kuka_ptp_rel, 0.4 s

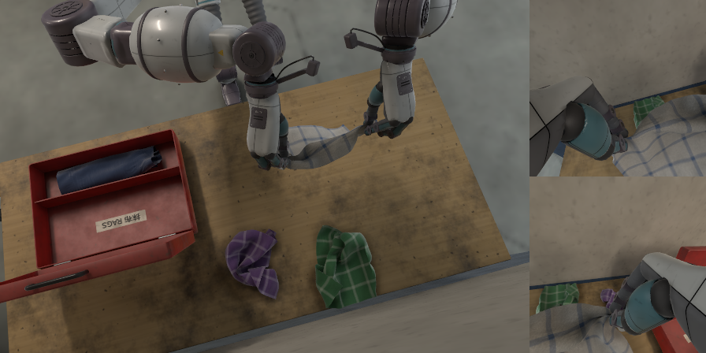R joints 154 31 -93 89 76 -91 99, 875 -83 1185, 16 24 -96, 78 -62 -2, 0, tips 21 50 154, 29 68 155, 6 63 155. L joints 130 35 -55 88 66 -96 56, 873 135 1184, 1 -22 -97, -99 -13 2, 0, tips 22 -47 154, 31 -63 155, 6 -62 154. Torso joints 286. Base. Camera 1164 -184 2020, -29 6 -96, 30 95 -4

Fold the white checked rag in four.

R: PTP_REL {A1 -0.75, A2 1.24, A3 -0.29, A4 4.85, A5 -0.93, A6 -0.31, A7 4.19}
R: GRIP(0.1)
L: PTP_REL {A1 -2.32, A2 2.61, A3 0.42, A4 5.37, A5 -0.01, A6 0.26, A7 2.54}
SET_base({forward -2.2, left 1.2, turn_left 0.19})
